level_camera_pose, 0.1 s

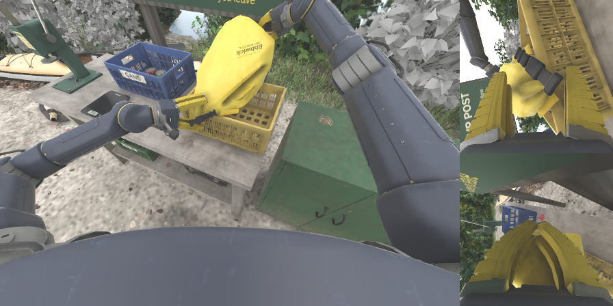R 128 278 845, -61 56 56, 56 81 -19, 0. L -103 404 461, 86 29 42, -26 96 -13, 99. Camera 1473, 0 83 56, 100 0 0
R532570461439556556556581481000 L474601365586529542474596487099

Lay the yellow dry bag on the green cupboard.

R532570461439556557556581481000 L475601365586529542474596487059
